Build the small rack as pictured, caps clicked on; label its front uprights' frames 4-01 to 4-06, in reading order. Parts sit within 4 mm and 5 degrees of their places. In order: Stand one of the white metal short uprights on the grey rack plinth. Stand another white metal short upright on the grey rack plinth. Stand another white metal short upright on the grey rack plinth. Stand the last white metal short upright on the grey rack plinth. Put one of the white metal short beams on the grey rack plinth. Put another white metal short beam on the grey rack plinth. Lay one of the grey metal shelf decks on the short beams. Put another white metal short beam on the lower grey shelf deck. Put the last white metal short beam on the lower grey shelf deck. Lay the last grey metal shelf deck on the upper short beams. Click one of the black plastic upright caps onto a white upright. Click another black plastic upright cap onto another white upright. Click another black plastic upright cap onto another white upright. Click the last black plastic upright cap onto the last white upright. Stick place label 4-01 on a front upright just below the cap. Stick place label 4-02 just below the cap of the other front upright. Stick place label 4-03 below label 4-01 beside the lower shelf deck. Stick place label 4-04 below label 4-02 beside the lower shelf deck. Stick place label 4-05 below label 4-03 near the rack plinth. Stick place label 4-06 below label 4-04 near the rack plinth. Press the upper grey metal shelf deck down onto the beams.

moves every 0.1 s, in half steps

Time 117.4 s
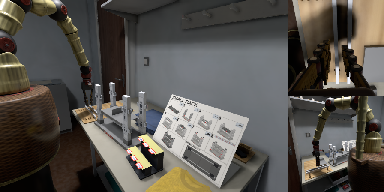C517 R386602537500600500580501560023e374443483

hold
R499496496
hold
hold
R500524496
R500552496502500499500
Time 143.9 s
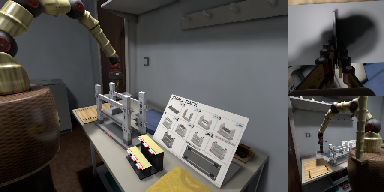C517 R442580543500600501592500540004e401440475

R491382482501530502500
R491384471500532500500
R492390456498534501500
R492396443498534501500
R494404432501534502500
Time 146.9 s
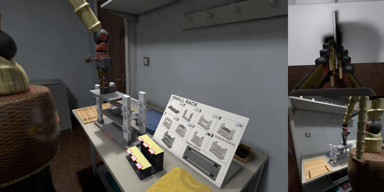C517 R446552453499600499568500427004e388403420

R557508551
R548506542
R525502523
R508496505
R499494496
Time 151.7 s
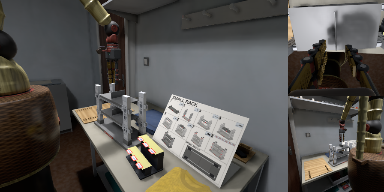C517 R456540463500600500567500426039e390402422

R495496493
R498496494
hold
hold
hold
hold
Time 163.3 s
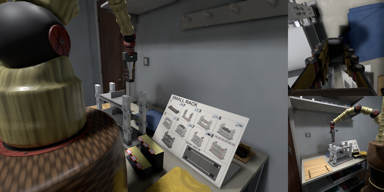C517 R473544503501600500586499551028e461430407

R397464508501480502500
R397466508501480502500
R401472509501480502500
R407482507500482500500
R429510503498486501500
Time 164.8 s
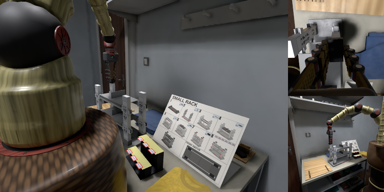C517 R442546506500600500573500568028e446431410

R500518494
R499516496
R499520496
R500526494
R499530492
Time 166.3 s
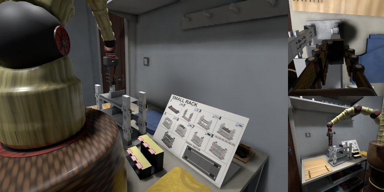C517 R442552507500600501573500568028e446435412

R498484490
hold
hold
hold
hold
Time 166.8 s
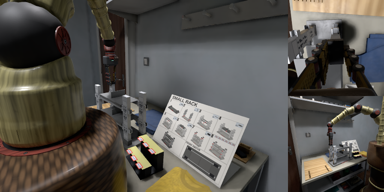C517 R442551506500600501573499568028e446433410

R500492496
hold
R500498496
R499502496497500499515
R499502496
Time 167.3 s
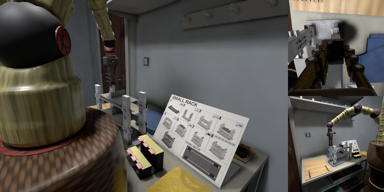C517 R442552506500600501573499568028e446434411

hold
hold
hold
hold
hold
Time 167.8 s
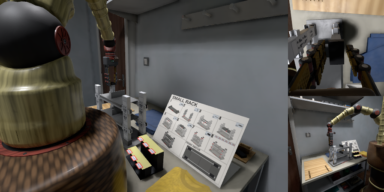C517 R442552506500600500573500568043e446434411

hold
R500494496
R500468496
R502440495500500500516
R517418500500504500500
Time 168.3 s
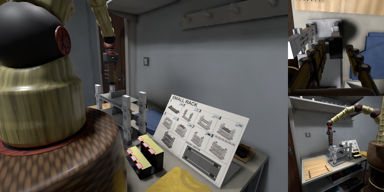C517 R443544506500600500573500568043e446432410

R539418502500510500500
R567436509500518500500
R591460515500522500500
R602482517500524500500
R606494516500526500500
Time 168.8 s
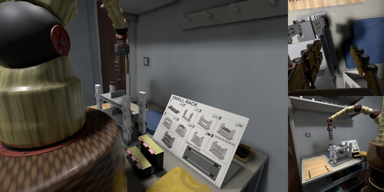C517 R465533510500600500585500553059e455430409

R605498512500526500500
R603502507500526500500
R603510502502524499500
R603520496501522497500
R602530488501520497500
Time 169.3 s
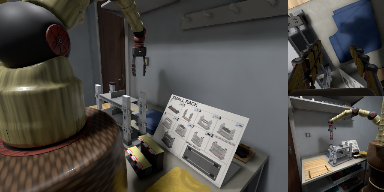C517 R493537512500600500595501532059e469437413

R599534485501520497500
R597540479500520500500
R593544476500518500500
R590546473501516497500
R588548472501516497500
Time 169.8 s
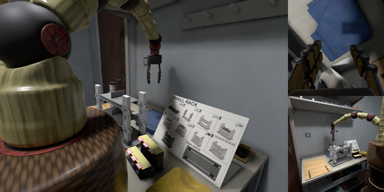C517 R520550507500600500599500516059e483445413

R587550470502516499500
R586554468502514499500
R585554464501514497500
R582556463499514498500
R580556464500514500500
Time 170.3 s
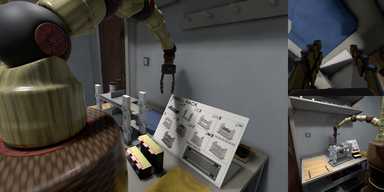C517 R543565499499600500600501502059e496455412

R578556463502514499500
R579556460501514497500
R580556457501514497500
R580556456499514498500
R577554454500514500500
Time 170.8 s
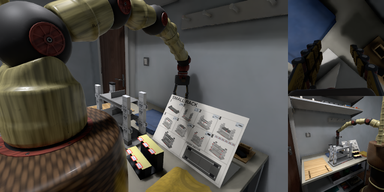C517 R565582489499600499599500488059e509468410

R576552453502516499500
R577550448501518497500
R577548442501520497500
R573546439501520497500
R571540433501522497500
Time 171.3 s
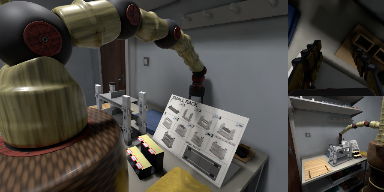C517 R587597475500600500596500471059e521482404

R567534426500526500500
R558524415500530500500
R548512405499534498500
R541502397501534497500
R535500398500534500500
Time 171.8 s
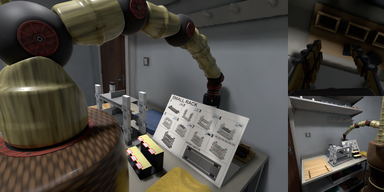C517 R601602451500600500583500444059e531480392

R526514414500530500500
R520530439500522500500
R509526467
R502508489497502499500
hold
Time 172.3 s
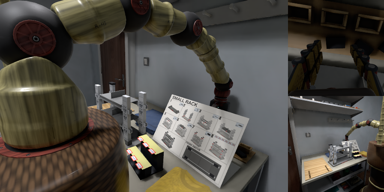C517 R605607440500600500574500433059e534480386

R497494497
hold
hold
R501498497
R502498499
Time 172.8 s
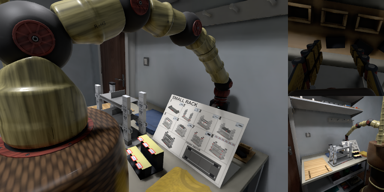C517 R605607440500600499574500433059e534480386

R502498499
hold
hold
hold
R496516495502502499500
R494536496
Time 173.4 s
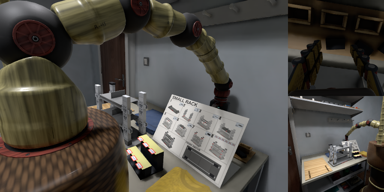C517 R606609441500600500574500433059e535481386

R493544494
R497536497502500499500
R497532497
R497528497
R499516496
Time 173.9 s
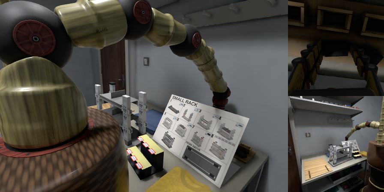C517 R605620440500600500574500433059e535490387

hold
hold
R499494496500500500460
R499496496500500500460
R499496498500500500460
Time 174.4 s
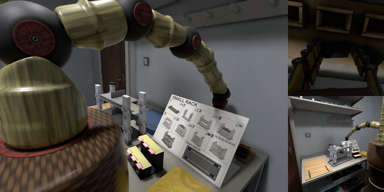C517 R605621440500600500574500433059e535491387

Re497528499
hold
R497496497502500499460
R497496497502500499490
R498496494500500500490
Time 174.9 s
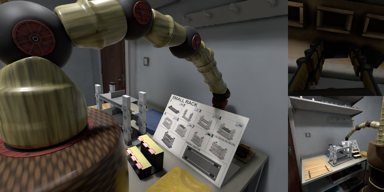C517 R605621440501600501574500433048e535491387

R499492496500500500490
R499466498500500500500
R501436502
R507416519
R510414539498502501500
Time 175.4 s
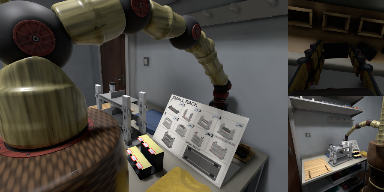C517 R606607443501600501574500432048e534483387

R509416559
R498422565499504503500
R476418556
R453412541502502499500
R440404529502502499500
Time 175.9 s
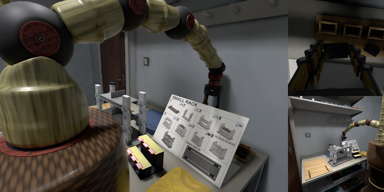C517 R601586458501600501572500431048e529474393

R434406518
R433412516
R433414516499502503500
R432418512
R427418510
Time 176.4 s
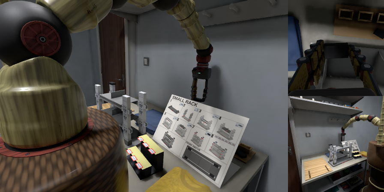C517 R582563463501600500571500430048e517450393

R420422504
R417424501500502500500
R414430498
R408436494499502503500
R406446488
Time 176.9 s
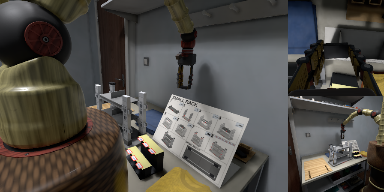C517 R558544463501600501570500429048e501429388

R402456483499502503500
R399464480
R396472472
R396482468499502503500
R395490464
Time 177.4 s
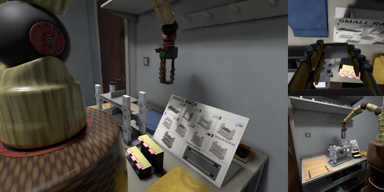C517 R531537457501600500569500428048e485414380

R397496464
R396498462
R399498463499502503500
R403502463
R423518471
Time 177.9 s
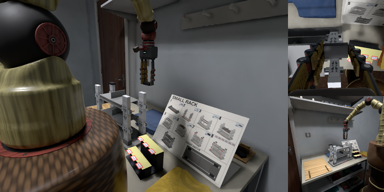C517 R504538448501600500568500427048e471406371

R450534480
R477526489
R494508496
Re498508501
hold
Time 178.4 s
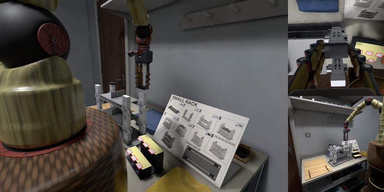C517 R499543447500600500568500427048e469406371

hold
hold
hold
hold
R499498498
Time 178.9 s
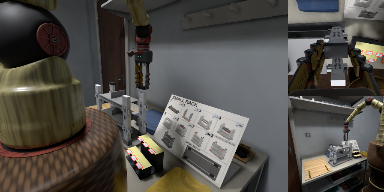C517 R499543447500600500568500427048e468406371

hold
hold
hold
R500510494
R498524490
R499528492
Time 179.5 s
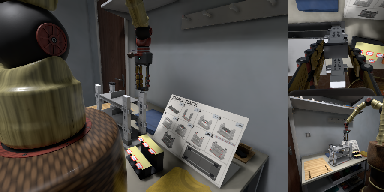C517 R499546446500600500568500427048e469407372

R500520496
R499522496
R498526494
R497530492
R497540491
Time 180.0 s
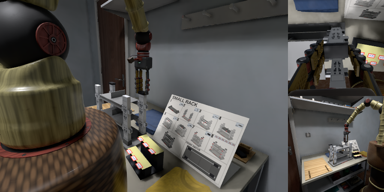C517 R499550446500600500568500427048e470410375

R497542491500500500500
R497540492
hold
hold
R497504491
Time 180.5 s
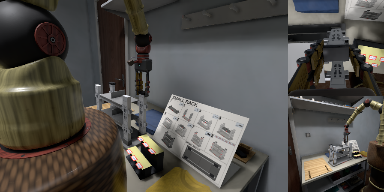C517 R499553446500600501568500427048e471411376

R497490492
R498488494
hold
hold
R497484492
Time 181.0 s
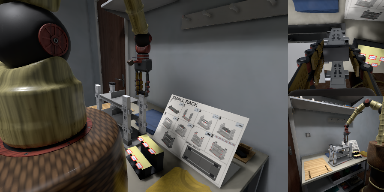C517 R499553446501600501568500427048e470410375

R498484494
hold
R501492497
hold
hold
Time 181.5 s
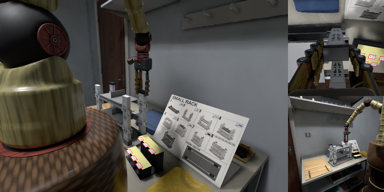C517 R499552446500600501568500427048e470410374

R499500496
R498506494498500501515
R498504494
hold
hold
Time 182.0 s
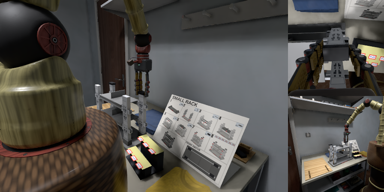C517 R499553446500600500568500427053e470410375

hold
hold
R499492498
R499466496
R503440497500500500476
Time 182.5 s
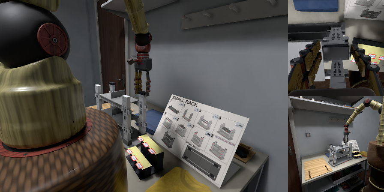C517 R499551446500600500568500427063e470409374

R526428497500496500500
R552434498500492500500
R582458502500488500500
R602484505500486500500
R608502505500486500500
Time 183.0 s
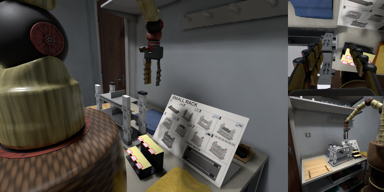C517 R515538446499600500574500433053e475407371

R608502505499484498500
R607502501501484497500
R604502500501484497500
R606504497501482497500
R606508499501482497500
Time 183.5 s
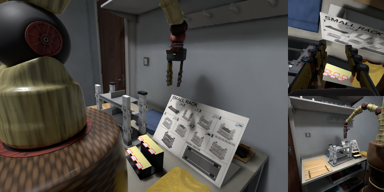C517 R545539448499600500584501445039e491415376

R606512499501482497500
R606516497499480498500
R604522493499478498500
R603526490501476497500
R597534485501474497500
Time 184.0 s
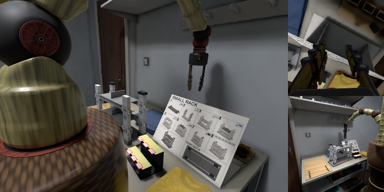C517 R574545448499600499593501463039e508428381

R593544480501472497500
R585556477501470497500
R577564472501470497500
R567572467501472497500
R559578463501474497500
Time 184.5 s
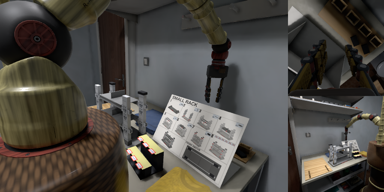C517 R597562442499600499599501489039e523446382

R551584460501474497500
R544588458501476497500
R537590456502476499500
R535592457502476499500
R533592456501478497500
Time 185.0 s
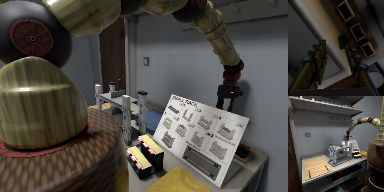C517 R610586431499600500599501512039e535464379

R530592461501480497500
R521584471501486497500
R510574481501492497500
R503542490
R499510496499498498500
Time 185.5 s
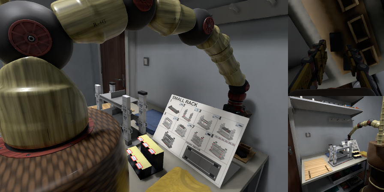C517 R615608424499600500597501524039e540480377

hold
R496496500
R497502499
R497518497
R494536496502502499500
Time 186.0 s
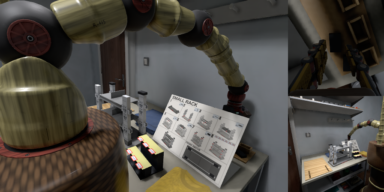C517 R615609425500600500597500524039e540481378

R493542498
R495536498
R497532499
R497530497
R497518497
